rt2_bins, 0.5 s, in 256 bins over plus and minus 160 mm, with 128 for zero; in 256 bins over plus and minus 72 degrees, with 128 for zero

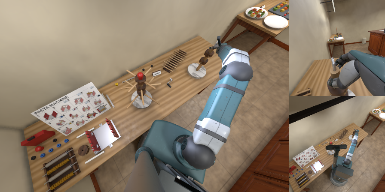R 907 7 1158, 56 51 -66, 68 -73 1, 42, tips 15 18 124, 24 75 126, 6 75 125. Base. Camera -5 200 1737, 38 19 -90, 45 -89 0

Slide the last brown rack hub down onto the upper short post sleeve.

0 118 119 139 128 128 127 143 128 129 128 128 128 128 128 128 128 128 128 128
